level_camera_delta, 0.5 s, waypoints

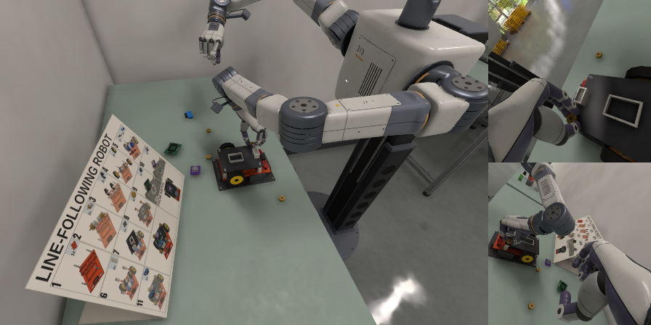R -84 401 837, -4 94 -34, -12 -34 -93, 27, tips 17 18 106, 16 76 107, 6 44 74, -10 40 66, -22 39 59. L 52 571 622, 0 100 0, -91 0 43, 10, tips 16 -33 124, 24 -55 125, 6 -61 125, -10 -43 56, -22 -42 51. Base. Camera 657, 3 73 68, 100 -4 0

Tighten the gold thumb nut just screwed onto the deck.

R501500501t500500500i500500500m500500500r500500500l501500500 L502499503500500500518t499508500i500486500m500494500r500502506l500502505 B500500500
